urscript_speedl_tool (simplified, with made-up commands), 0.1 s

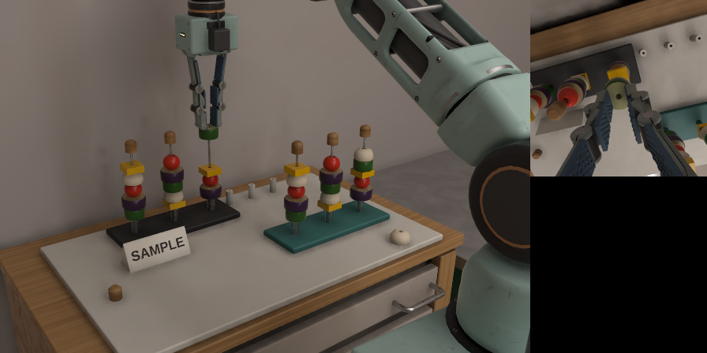R -104 303 1047, -2 100 3, 81 0 59, 19. Base. Camera 517, 0 37 93, 100 0 0

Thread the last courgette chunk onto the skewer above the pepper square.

speedl(in_tool([0.003, 0.002, 0.118, 0.00, 0.00, 0.00]), a=5)
rq_move(220)
set_base([0.000, 0.000, 0.00])
